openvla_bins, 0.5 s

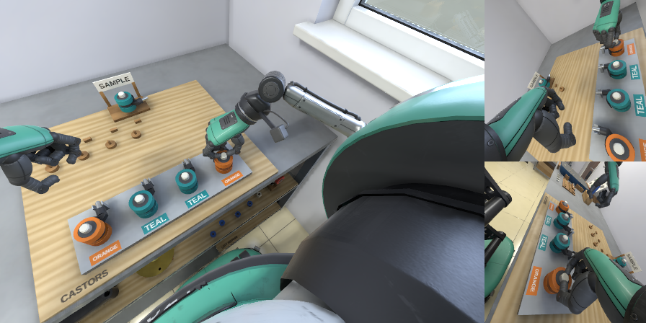R -52 -14 514, -9 54 84, -96 18 -22, 5, tips 18 32 106, 18 60 107, 7 44 71, -10 40 63, -21 40 57. L -340 21 367, -7 55 83, -27 80 -54, 15, tips 17 -25 106, 17 -68 107, 6 -43 74, -10 -40 66, -21 -39 60. Base. Camera 498, 8 -54 -84

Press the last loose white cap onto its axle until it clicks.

128 127 125 128 128 128 0 127 128 128 128 127 129 128 128 125 128 128 125 128 128 125 128 128 128 128 128 128 42 128 128 128 128 128 128 128 128 128 128 128 128 128 128 128 128 128 128
